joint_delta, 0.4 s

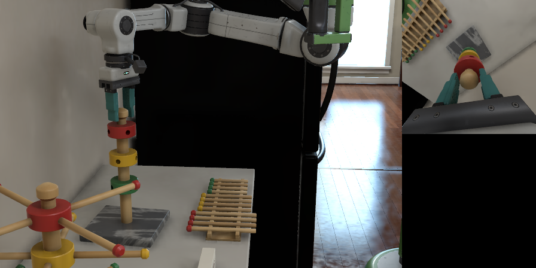R joints 38 100 -92 75 -80 90 -93, 889 23 317, 0 0 -100, 77 64 0, 45. Torso joints 452. Base. Camera 1017 1441 671, -22 -93 -28, -97 23 -1

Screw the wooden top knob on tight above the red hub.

R501501500500501500502457 B500500500
